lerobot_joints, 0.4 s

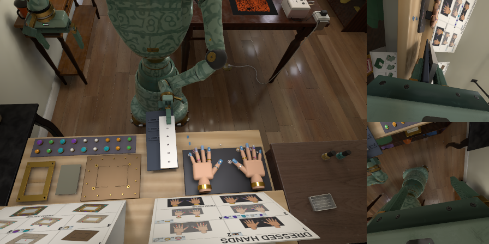R joints 120 66 -86 121 -117 136 -173, 370 -296 1133, -6 1 -100, 1 -100 -1, 110. L joints 72 11 -129 88 16 -120 82, 541 73 837, 100 3 -2, 2 0 100, 24. Torso joints 314. Base. Camera 984 73 1682, -47 7 -88, 5 100 5
{"right_j1.pos": 120.4, "right_j2.pos": 66.0, "right_j3.pos": -86.3, "right_j4.pos": 120.5, "right_j5.pos": -117.3, "right_j6.pos": 136.3, "right_j7.pos": -173.3, "right_grip.pos": 100, "left_j1.pos": 71.8, "left_j2.pos": 10.9, "left_j3.pos": -129.2, "left_j4.pos": 88.1, "left_j5.pos": 16.1, "left_j6.pos": -120.2, "left_j7.pos": 81.8, "left_grip.pos": 22, "t1.pos": 314.3, "forward.pos": 0.0, "left.pos": 0.0, "turn_left.pos": 0.0}

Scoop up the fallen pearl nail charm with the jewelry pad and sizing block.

{"right_j1.pos": 120.4, "right_j2.pos": 66.0, "right_j3.pos": -86.3, "right_j4.pos": 120.6, "right_j5.pos": -117.3, "right_j6.pos": 136.3, "right_j7.pos": -173.3, "right_grip.pos": 100, "left_j1.pos": 65.8, "left_j2.pos": 10.3, "left_j3.pos": -126.7, "left_j4.pos": 79.9, "left_j5.pos": 8.9, "left_j6.pos": -115.7, "left_j7.pos": 80.4, "left_grip.pos": 13, "t1.pos": 314.3, "forward.pos": -0.1, "left.pos": 0.0, "turn_left.pos": 0.0}
